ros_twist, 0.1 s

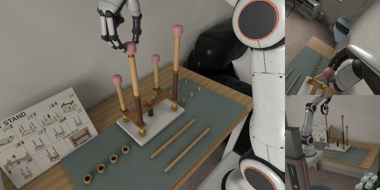R 554 42 542, -3 -10 -99, 8 99 -11, 33, tips 20 39 176, 33 95 177, 8 92 177, -15 61 79, -31 60 72. Base. Camera 84 351 781, 62 -45 -65, -65 -76 -9

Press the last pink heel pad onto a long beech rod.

twist: {linear: {x: 0.002, y: 0.004, z: -0.033}, angular: {x: 0.00, y: 0.00, z: 0.00}}
gripper: {position: 0.019}
thumb: {thumb_x: 0.000, thumb_y: 0.000, thumb_z: 0.000}
index: {index_x: 0.000, index_y: 0.000, index_z: 0.000}
middle: {middle_x: 0.000, middle_y: 0.000, middle_z: 0.000}
ring: {ring_x: 0.000, ring_y: 0.000, ring_z: 0.000}
little: {little_x: 0.000, little_y: 0.000, little_z: 0.000}
cmd_vel: {linear: {x: 0.000, y: 0.000}, angular: {z: 0.00}}
